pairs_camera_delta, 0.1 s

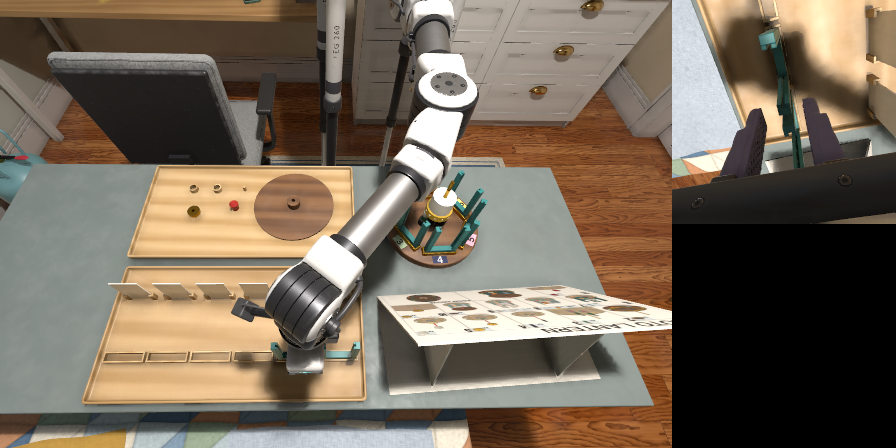R -47 197 550, -6 51 86, -2 -86 51, 33. Base. Camera 1509, 2 -51 -86

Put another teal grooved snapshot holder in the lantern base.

position x=+0 y=+3 z=+5 | base forward=+0 left=+0 turn_left=+0.0
